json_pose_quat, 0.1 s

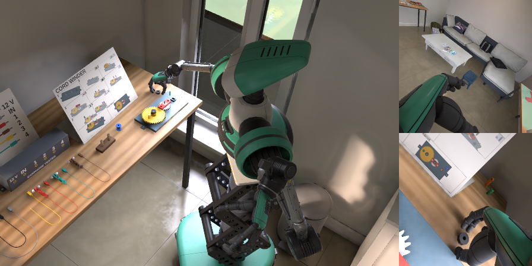R 265 -706 16, 1 -1 -100, 88 -48 1, 38, tips 15 20 124, 23 73 126, 6 73 125, -10 40 66, -22 39 60. L 222 502 569, 85 -1 -53, 8 -98 15, 96, tips 15 12 123, 21 -106 124, 4 -106 125, -13 -107 122, -28 -104 102. Base. Camera 497 1119 1613, -18 -67 -72, -98 18 8
{"right": {"position": [0.265, -0.706, 0.016], "rotation": [0.007, 0.861, 0.509, 0.002], "gripper": 0.038, "thumb": [0.015, 0.020, 0.124], "index": [0.023, 0.073, 0.126], "middle": [0.006, 0.073, 0.125], "ring": [-0.010, 0.040, 0.066], "little": [-0.022, 0.039, 0.060]}, "left": {"position": [0.222, 0.502, 0.569], "rotation": [0.048, 0.872, 0.072, 0.481], "gripper": 0.096, "thumb": [0.015, 0.012, 0.123], "index": [0.021, -0.106, 0.124], "middle": [0.004, -0.106, 0.125], "ring": [-0.013, -0.107, 0.122], "little": [-0.028, -0.104, 0.102]}, "base": [0.000, 0.000, 0.000]}

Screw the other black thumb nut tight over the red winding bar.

{"right": {"rotation": [0.008, 0.861, 0.509, 0.002], "gripper": 0.034, "thumb": [0.015, 0.022, 0.124], "index": [0.023, 0.070, 0.126], "middle": [0.006, 0.070, 0.125], "little": [-0.021, 0.039, 0.060]}}
